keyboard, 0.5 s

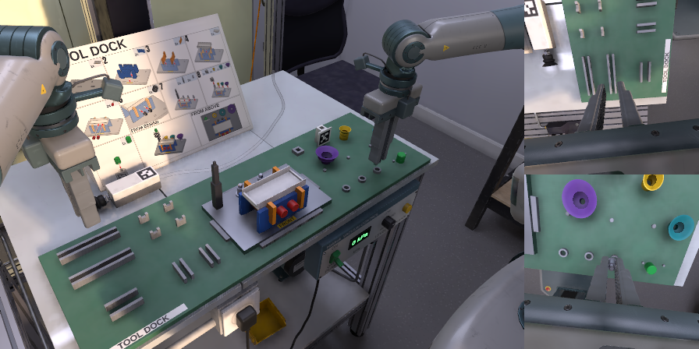R 270 563 732, 0 100 0, 79 0 61, 13. L -269 469 453, 0 100 0, 66 0 -75, 22. Base. Camera 1485, 1 65 76, 100 -2 0

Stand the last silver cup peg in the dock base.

R> a109 r8 s12 x13 L> a1
